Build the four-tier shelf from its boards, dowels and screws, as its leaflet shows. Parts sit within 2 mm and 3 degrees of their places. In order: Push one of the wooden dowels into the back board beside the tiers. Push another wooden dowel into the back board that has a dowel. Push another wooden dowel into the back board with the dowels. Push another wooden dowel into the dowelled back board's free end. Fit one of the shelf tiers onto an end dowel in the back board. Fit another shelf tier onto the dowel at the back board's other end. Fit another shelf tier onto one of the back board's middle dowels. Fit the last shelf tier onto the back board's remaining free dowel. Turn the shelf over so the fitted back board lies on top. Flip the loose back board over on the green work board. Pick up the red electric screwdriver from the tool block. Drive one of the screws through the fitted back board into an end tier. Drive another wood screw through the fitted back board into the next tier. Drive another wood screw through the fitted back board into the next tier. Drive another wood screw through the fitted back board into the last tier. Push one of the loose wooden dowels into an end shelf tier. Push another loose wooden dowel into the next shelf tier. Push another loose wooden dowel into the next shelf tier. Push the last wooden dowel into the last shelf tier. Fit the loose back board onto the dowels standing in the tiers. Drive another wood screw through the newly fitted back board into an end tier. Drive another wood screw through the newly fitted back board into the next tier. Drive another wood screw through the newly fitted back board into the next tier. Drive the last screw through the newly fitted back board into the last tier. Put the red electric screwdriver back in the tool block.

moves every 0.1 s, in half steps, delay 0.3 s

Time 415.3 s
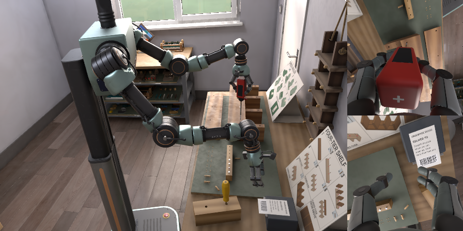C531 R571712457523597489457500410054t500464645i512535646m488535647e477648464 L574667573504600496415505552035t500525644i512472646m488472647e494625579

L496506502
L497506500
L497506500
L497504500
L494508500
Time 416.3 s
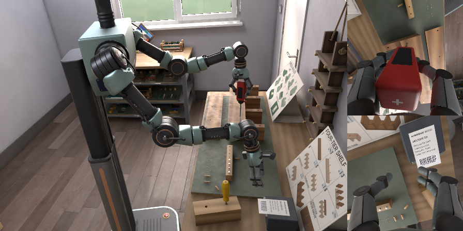C531 R570711457523597489457500410054t500464645i512535646m488535647e477648464 L574670573504600496415505552035t500525644i512472646m488472647e493626580

hold
hold
hold
L496500502
L496500502
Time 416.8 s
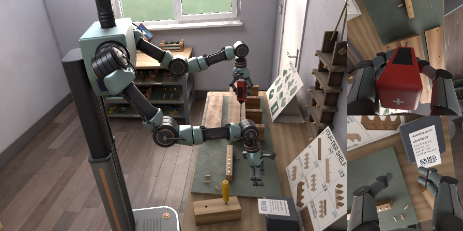C531 R571712457523597489457500410054t500464645i512535646m488535647e477648464 L574670573504600496415505552035t500524644i512472646m488472647e494626580

L497500500500500500500
L500500500
L500502503
L498502506
L495502506
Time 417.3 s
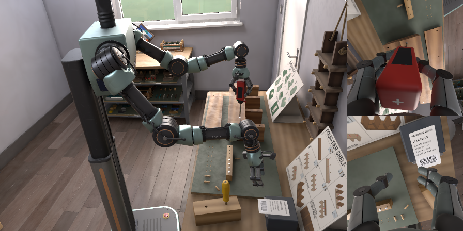C531 R571712457523597489457500410054t500464645i512535646m488535647e477648464 L574670573503600496415505552035t500524644i512472646m488472647e494626579

L493500505
L493500502
L492502501
L494500498
L495500496
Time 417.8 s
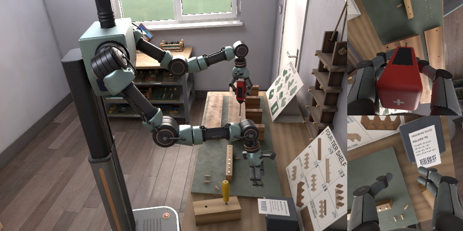C531 R571712457523597489457500410054t500464645i512535646m488535647e477648464 L574670574503600496415505552035t500525644i512472646m488472647e493626580

L500502497
L501502498
L502500501
L502500504
L499502504
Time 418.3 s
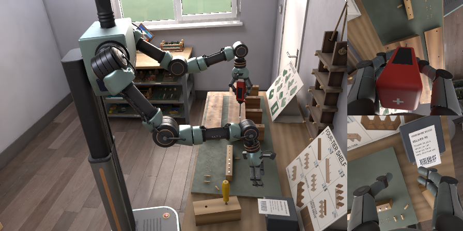C531 R571711457523597489457500410054t500464645i512535646m488535647e477648464 L574670573503600496415505552035t500524644i512472646m488472647e493626579

L495500503
hold
hold
hold
hold
